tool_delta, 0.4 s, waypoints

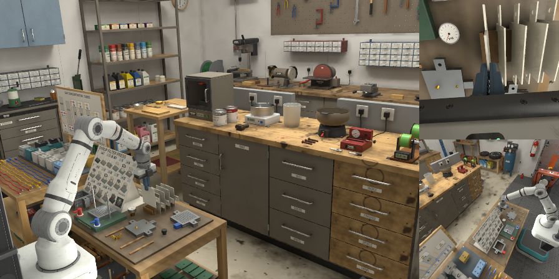R -359 799 1814, 2 100 5, 69 -5 72, 2. Base. Camera 954, -1 29 96, 100 5 0

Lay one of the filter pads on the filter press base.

R499494451491491508499 B500500500
